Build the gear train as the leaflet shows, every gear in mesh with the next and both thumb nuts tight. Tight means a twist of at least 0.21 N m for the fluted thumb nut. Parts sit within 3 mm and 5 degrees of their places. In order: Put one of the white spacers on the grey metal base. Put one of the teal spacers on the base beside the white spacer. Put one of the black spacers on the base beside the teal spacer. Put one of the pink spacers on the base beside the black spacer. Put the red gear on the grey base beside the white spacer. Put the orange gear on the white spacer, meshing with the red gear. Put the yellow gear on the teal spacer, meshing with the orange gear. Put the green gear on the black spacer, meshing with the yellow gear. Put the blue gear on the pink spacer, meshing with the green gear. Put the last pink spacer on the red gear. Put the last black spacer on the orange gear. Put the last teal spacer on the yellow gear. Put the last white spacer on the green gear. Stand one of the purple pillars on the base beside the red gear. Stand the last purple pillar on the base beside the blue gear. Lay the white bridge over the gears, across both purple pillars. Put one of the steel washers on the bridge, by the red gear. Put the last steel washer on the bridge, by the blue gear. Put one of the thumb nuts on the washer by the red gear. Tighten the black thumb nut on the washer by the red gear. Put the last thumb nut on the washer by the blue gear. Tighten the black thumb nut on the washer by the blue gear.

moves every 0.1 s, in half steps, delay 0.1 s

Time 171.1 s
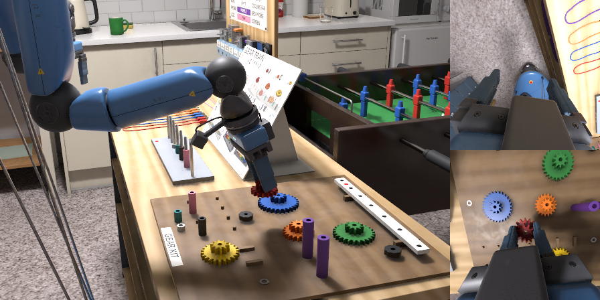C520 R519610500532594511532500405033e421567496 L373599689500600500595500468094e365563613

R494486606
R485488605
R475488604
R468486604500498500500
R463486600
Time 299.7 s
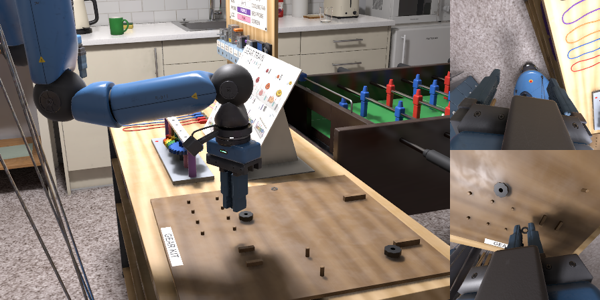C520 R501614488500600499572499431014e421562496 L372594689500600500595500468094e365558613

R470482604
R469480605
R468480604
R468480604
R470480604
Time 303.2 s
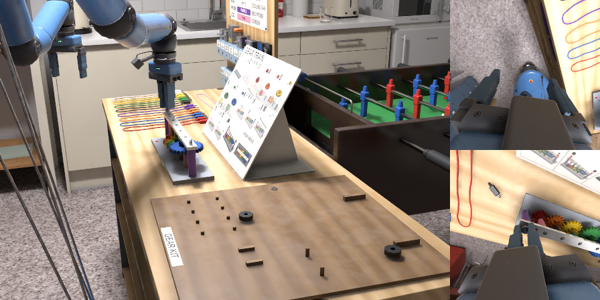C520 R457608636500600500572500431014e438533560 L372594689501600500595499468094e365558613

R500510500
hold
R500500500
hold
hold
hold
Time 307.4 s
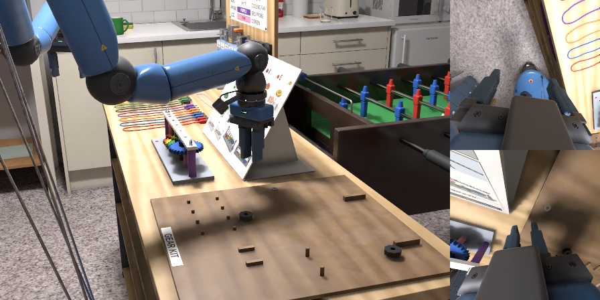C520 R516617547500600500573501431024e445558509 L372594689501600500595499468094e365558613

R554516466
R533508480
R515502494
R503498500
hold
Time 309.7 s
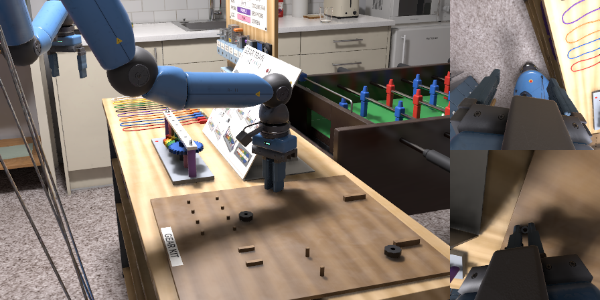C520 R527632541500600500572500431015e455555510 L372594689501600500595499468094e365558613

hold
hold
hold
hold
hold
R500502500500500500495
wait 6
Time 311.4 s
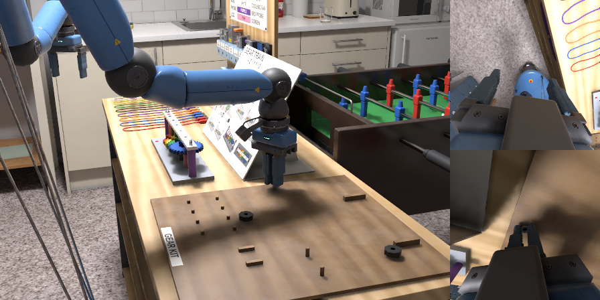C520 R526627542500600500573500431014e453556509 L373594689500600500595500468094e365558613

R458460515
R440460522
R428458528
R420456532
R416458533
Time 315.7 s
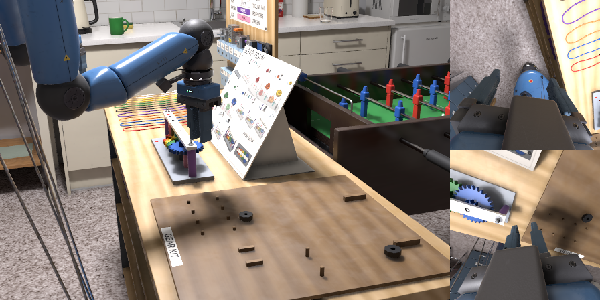C520 R487604542500600501572500431038e424562496 L372594689501600500595499468094e365558613

R549534407
R551534405
R551534405
R549534407
R549534407
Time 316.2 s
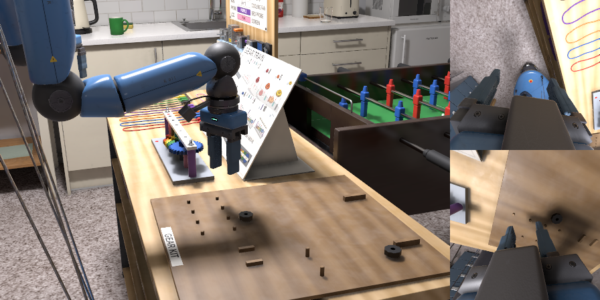C520 R500613519500600501572501430041e423562496 L372594689501600500595499468094e365558613

R544530420
R534522440
R521512463
R509504485
hold
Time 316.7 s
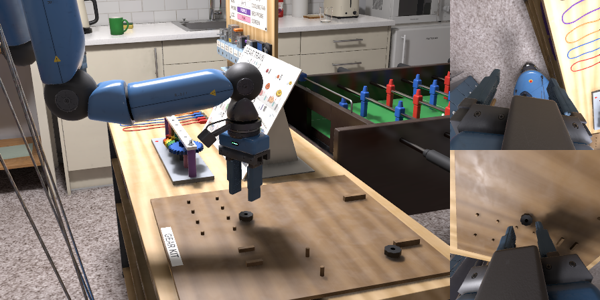C520 R509619503500600501572500430041e429562496 L373594689501600500595500468094e365558613

hold
hold
hold
R501518498
R501536498
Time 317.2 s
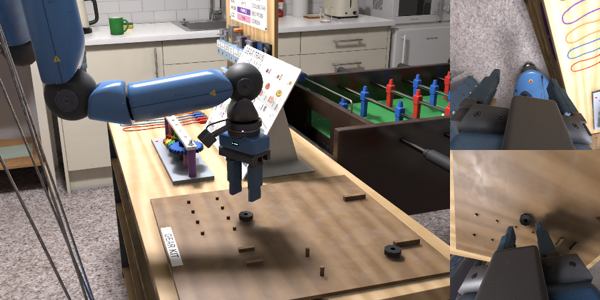C520 R509619503501600500572500430041e429562496 L372594689501600500595500468094e365558613

R501542498
R501542498
R501534498
R500522500
R500512500
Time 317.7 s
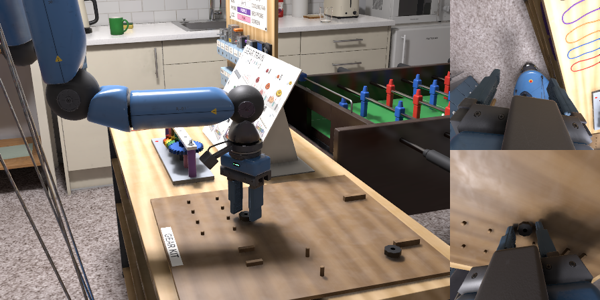C520 R509630502500600500572500430041e430562496 L373594689501600500595500468094e365558613

R500506500
R500502500
hold
R500500500500500500460
hold
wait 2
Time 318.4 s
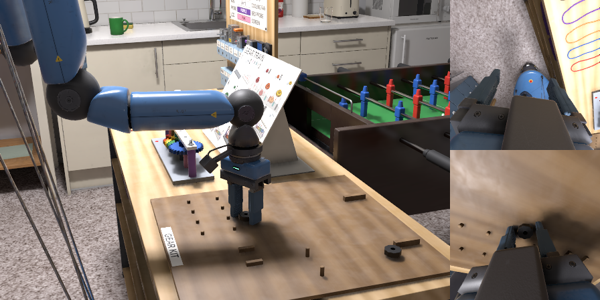C520 R509631502500600500572500430041e430562496 L372594689501600500595500468094e365558613

hold
hold
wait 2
R499474502500498500500
R498452503
R494450511500494500500
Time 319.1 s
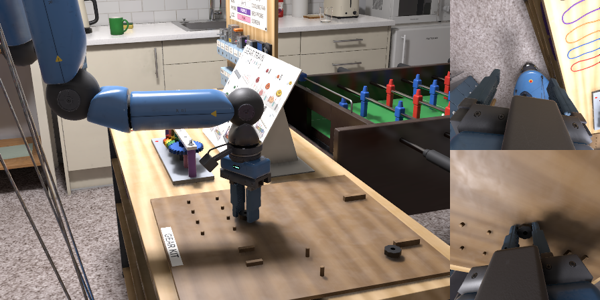C520 R509627503501600500572500431029e429562496 L373594689500600500595500468094e365558613

R490456523500490503500
R481462544500480503500
R475466562500472500500
R471470574500466500500
R469470580502464501500
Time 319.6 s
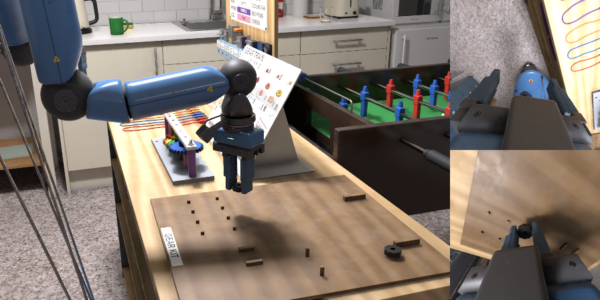C520 R504616514500600500583500445029e426562496 L373594689500600500595500468094e365558613

R468470581502464501500
R468470581502464501500
R468472584502462501500
R468472584502462501500
R469470582500464500500
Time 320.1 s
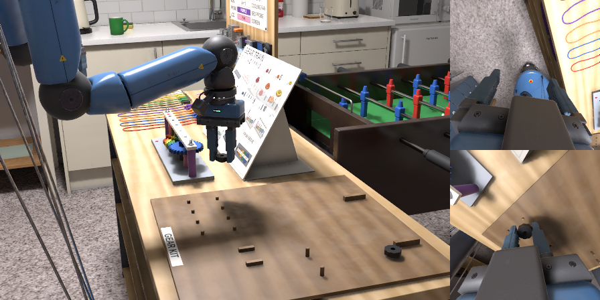C520 R495608536500600500597500477029e427562498 L372594689500600500595500468094e365558613

R469470582500464500500
R466472583502462501500
R466476583502462501500
R468484581502462501500
R469492582502464501500
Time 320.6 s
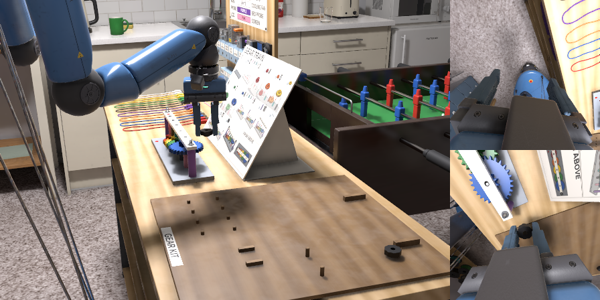C520 R486601559500600499599500513029e432561505 L372594689500600500595500468094e365558613

R469496582502464501500
R468498584502462501500
R469498582500462500500
R468498581501464498500
R468500581503464500500
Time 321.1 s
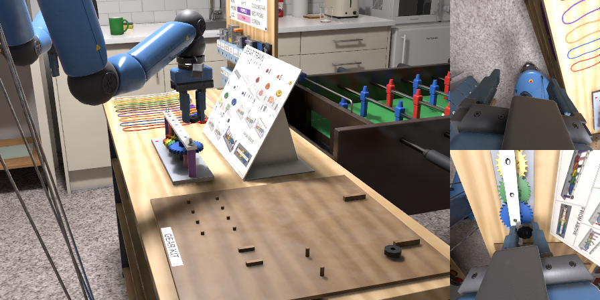C520 R478600580500600499590500543029e435559515 L373594689500600500595500468094e365558613

R468500581502464501500
R468498581502464501500
R468498581502462501500
R469498582500462500500
R469498582500464500500
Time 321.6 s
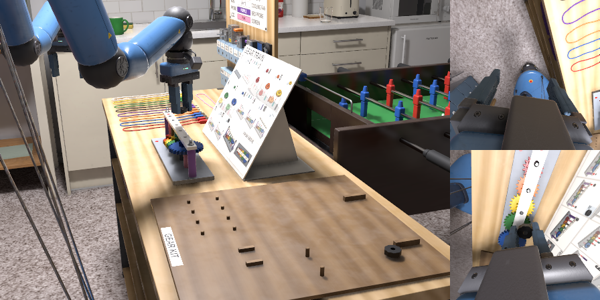C520 R468600604500600500567500575029e438552534 L372594689500600500595500468094e365558613

R468498581503464500500
R468498581503464500500
R468500581500464500500
R467500578500464500500
R473504565502470501500
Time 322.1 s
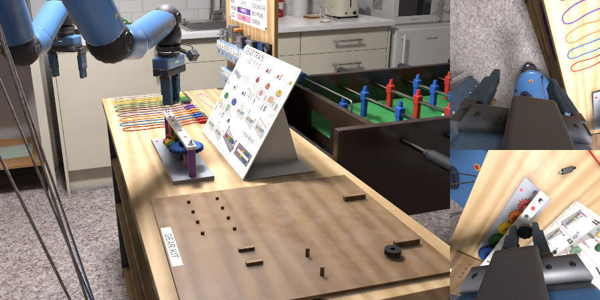C520 R460601625500600499540501592029e438543548 L372594689500600500595500468094e365558613

R483506548503478500500
R490504525503488500500
hold
hold
hold
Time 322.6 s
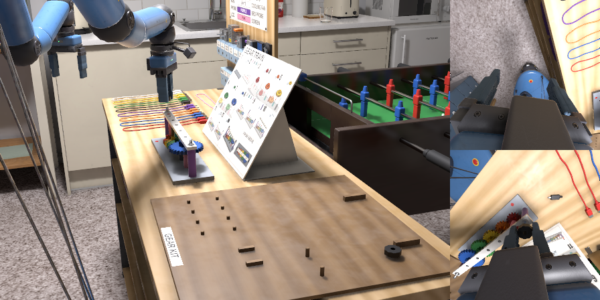C520 R456602636500600500524500597029e437536558 L372594689501600500595499468094e365558613

hold
hold
R502510501
R503520502
R502522501
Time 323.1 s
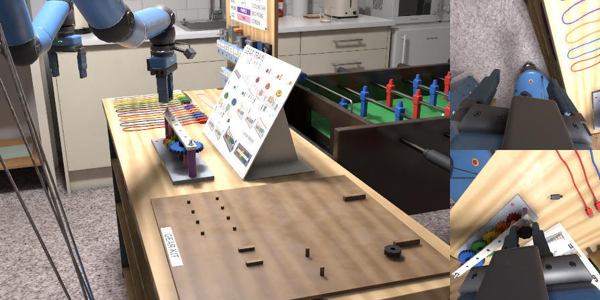C520 R456603636500600500524500597029e438535558 L372594689501600500595499468094e365558613

R500518500
R500516500500500500500
R500516500
R500508500
hold
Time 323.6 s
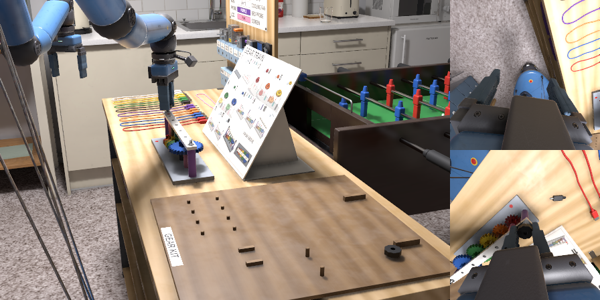C520 R456608636500600500524500597029e438534560 L373594689501600500595500468094e365558613

hold
R500502500500546500500
R500502500500590500500
R500502500500606500500
R500502500500608500500
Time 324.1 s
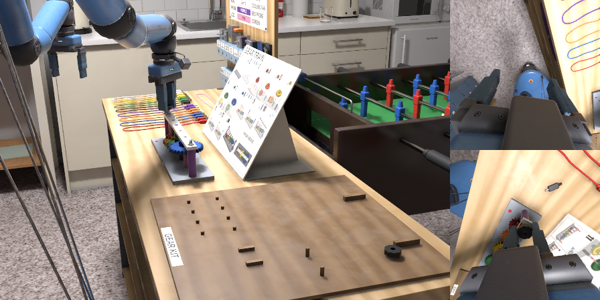C520 R456608636500600500570500572029e438534560 L372594689501600500595500468094e365558613

R500502500500608500500
R499502502500608500500
R499502502500608500500
R500502500500608500500
R500500500500608500500
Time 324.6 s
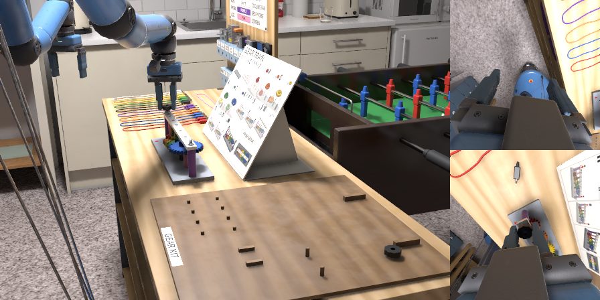C520 R456608636500600500598500478029e438534560 L372594689501600500595500468094e365558613

R500500500500608500500
R499500502500608500500
R499500502500606500500
R499500502500606500500
R500500500500606500500
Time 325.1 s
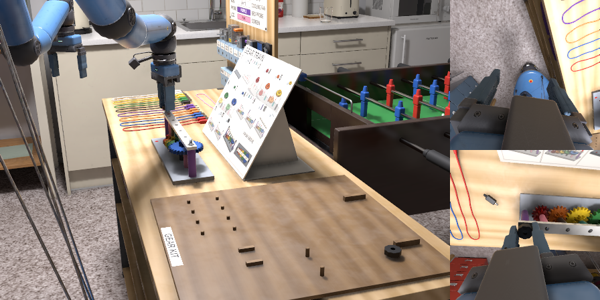C520 R456608636500600500532500405029e438534560 L373594689501600500595500468094e365558613

R500500500500608500500
R500500500500608500500
R500500500500606500500
R499500502500606500500
R499500502500608500500
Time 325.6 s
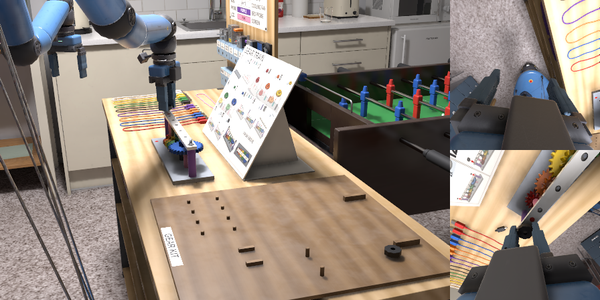C520 R456608636500600500436500423029e438534560 L372594689501600500595500468094e365558613

R499500502500608500500
R500500500500606500500
R500500500500598500500
R500500500500562500500
R499500502500522500500
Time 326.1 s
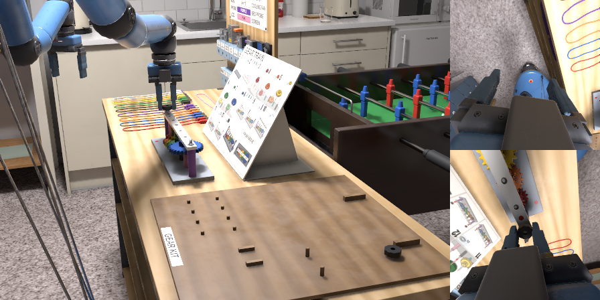C520 R456608636500600500400500499029e438534560 L372594689501600500595499468094e365558613

R499500502500504500500
hold
R500500500500500500514
R500500500500500500512
hold
hold
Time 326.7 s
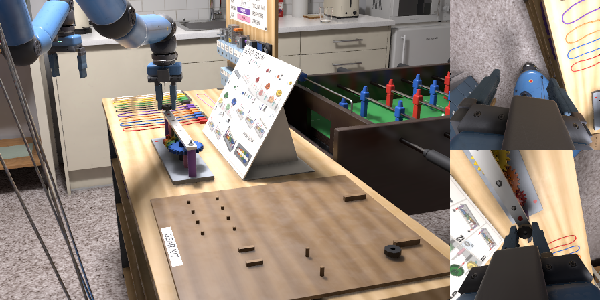C520 R456608636500600500400500501032e438534560 L372594689501600500595500468094e365558613

hold
hold
R498500499500496500500
R498500499500484500500
R501502498500466500500
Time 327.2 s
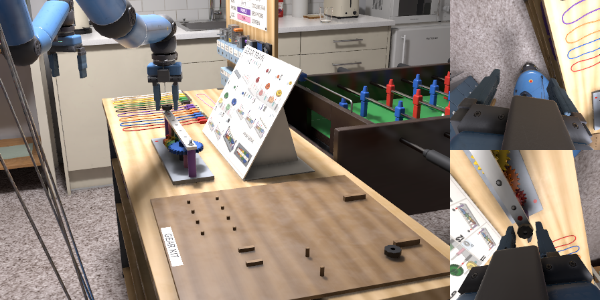C520 R456608636500600500400500500041e438534560 L372594689501600500595500468094e365558613

R501502498500436500500
R500500500500408500500
R500500500500396500500
R500498500500394500500
R500498500500394500500
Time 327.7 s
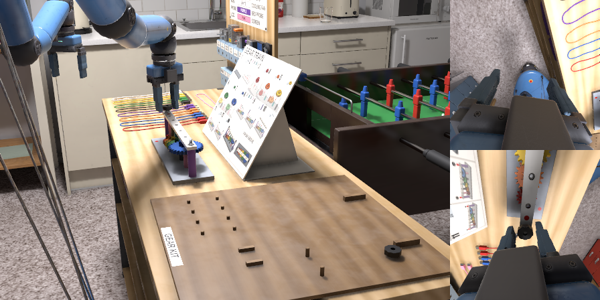C520 R456609636500600500421500438041e438534560 L372594689501600500595500468094e365558613

R500500500500392500500
R500500500500392500500
R500500500499394502500
R500500500499394502500
R500498500500394500500
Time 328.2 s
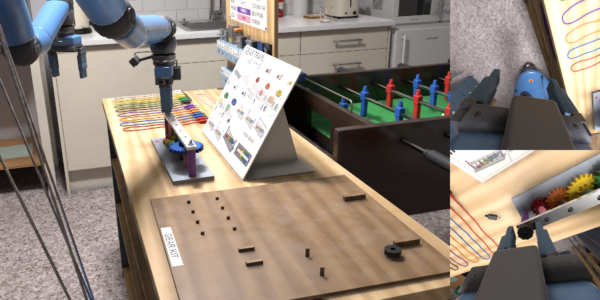C520 R456609636500600500512500401041e438533560 L372594689501600500595500468094e365558613

R500498497500394500500
R498500499500394500500
R500500500500394500500
R500500500500394500500
R500498500500394500500
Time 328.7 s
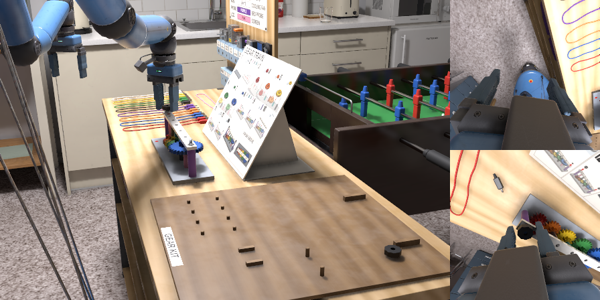C520 R456609636500600500594500467041e438534560 L372594689501600500595499468094e365558613

R500500500500394500500
R500500500500392500500
R500498500500392500500
R500498500500394500500
R501500498500394500500
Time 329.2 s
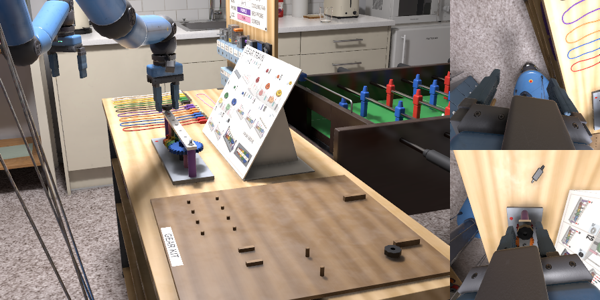C520 R456608636500600500578500563041e438534560 L372594689501600500595500468094e365558613

R501500498500394500500
R498500499500394500500
R498500499500394500500
R500500500500392500500
R500498500500392500500
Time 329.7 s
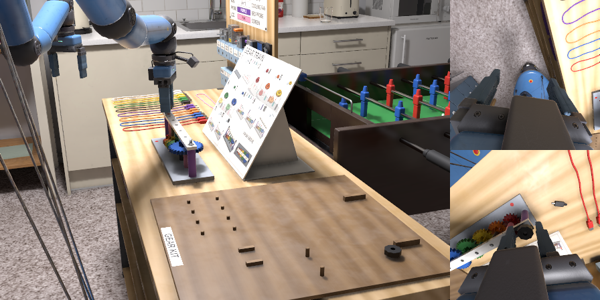C520 R456609636500600500498500600041e438534560 L372594689501600500595500468094e365558613

R500498500500394500500
R500500500500394500500
R500500500500400500500
R500498500500438500500
hold
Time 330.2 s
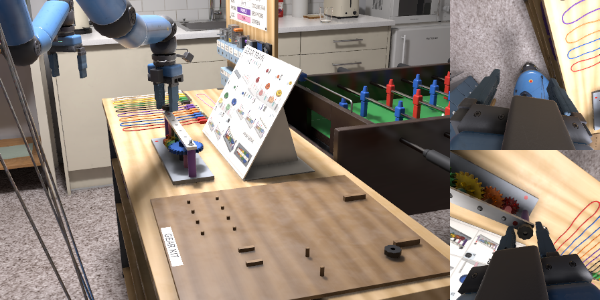C520 R456609636500600500415500552041e438533560 L372594689501600500595500468094e365558613

hold
R500500500502500501500
hold
R501500498500500500500
R500500500500500500460
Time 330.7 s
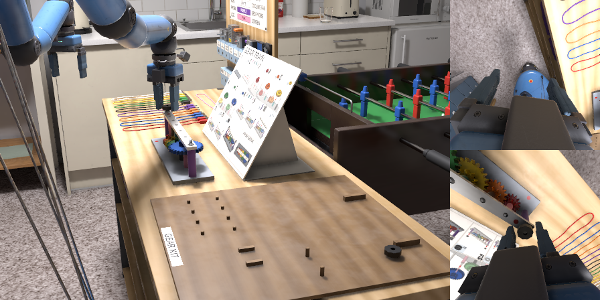C520 R457609636500600500410500544041e438534560 L372594689501600500595500468094e365558613

hold
hold
hold
hold
hold
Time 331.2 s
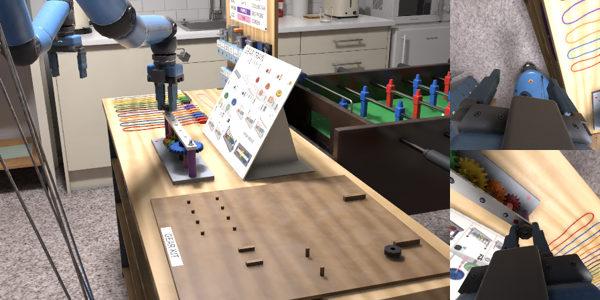C520 R456609636500600500410500544028e438534560 L372594689501600500595500468094e365558613

R498498499500508500500
R498498499500546500500
R498498499500588500500
R498498499500606500500
R498498499498608499500
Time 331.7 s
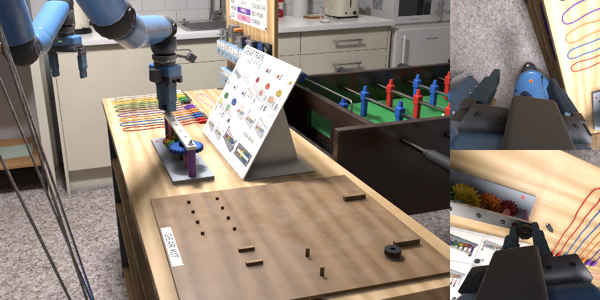C520 R457609636500600501447499585028e438534559 L373594689500600500595500468094e365558613

R498498499498610499500
R498498499500610500500
R498498499500610500500
R498498499500610500500
R500498500500608500500
